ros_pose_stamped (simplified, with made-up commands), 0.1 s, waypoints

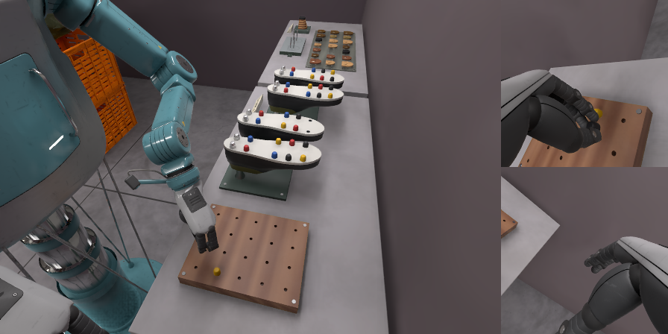R 407 -197 240, 0 0 -100, 100 0 0, 96, tips 15 -12 123, 21 106 124, 4 106 125. L 411 55 61, 0 0 -100, -85 53 0, 8, tips 15 -34 125, 24 -57 126, 7 -57 126. Base. Camera 627 -218 586, -26 68 -68, 94 34 -1
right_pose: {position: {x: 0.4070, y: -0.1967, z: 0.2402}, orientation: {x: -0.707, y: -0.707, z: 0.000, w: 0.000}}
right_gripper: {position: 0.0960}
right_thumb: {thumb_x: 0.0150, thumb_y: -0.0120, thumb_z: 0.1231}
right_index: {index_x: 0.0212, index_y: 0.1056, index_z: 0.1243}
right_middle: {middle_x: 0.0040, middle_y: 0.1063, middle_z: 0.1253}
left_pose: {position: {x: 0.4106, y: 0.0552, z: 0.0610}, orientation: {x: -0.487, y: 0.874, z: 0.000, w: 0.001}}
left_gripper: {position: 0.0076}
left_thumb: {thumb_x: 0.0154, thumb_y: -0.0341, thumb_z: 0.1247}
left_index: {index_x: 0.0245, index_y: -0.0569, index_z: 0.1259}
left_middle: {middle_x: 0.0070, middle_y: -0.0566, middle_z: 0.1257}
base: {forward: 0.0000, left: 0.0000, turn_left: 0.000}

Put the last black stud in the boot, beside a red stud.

right_pose: {position: {x: 0.4072, y: -0.1962, z: 0.2397}, orientation: {x: -0.707, y: -0.707, z: 0.000, w: 0.000}}
left_pose: {position: {x: 0.4337, y: 0.1220, z: 0.0983}, orientation: {x: -0.525, y: 0.851, z: 0.000, w: 0.001}}
left_gripper: {position: 0.0000}
left_thumb: {thumb_x: 0.0156, thumb_y: -0.0411, thumb_z: 0.1230}
left_index: {index_x: 0.0239, index_y: -0.0539, index_z: 0.1258}
left_middle: {middle_x: 0.0060, middle_y: -0.0528, middle_z: 0.1243}
base: {forward: -0.0001, left: 0.0004, turn_left: 0.000}
